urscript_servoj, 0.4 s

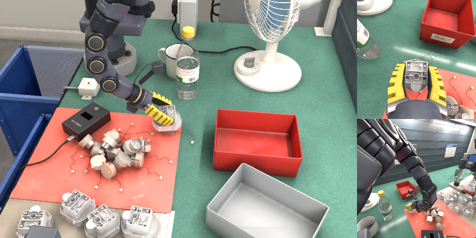R joints 2 17 -30 31 -57 -28 -170, 277 222 63, -15 75 -64, 98 19 -1, 41. Camera 1007 341 724, -73 -9 -68, -12 99 0
servoj([0.0290, 0.3022, -0.5266, 0.5474, -0.9905, -0.4909, -2.9695])
rq_move(136)

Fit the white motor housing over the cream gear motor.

servoj([0.0409, 0.3146, -0.5295, 0.5424, -0.9755, -0.4845, -2.9868])
rq_move(173)
